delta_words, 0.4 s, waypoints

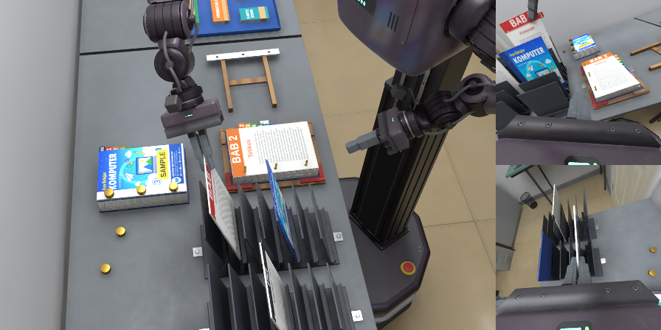R -77 977 696, 28 74 -61, -96 26 -12, 3. L 237 1079 818, -86 51 -9, 12 35 93, 0. Base. Camera 1252, 0 82 58, 100 0 0

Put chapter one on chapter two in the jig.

R left 7 up 11 away 150 tipright 1 close 3 L away 1 B500500500
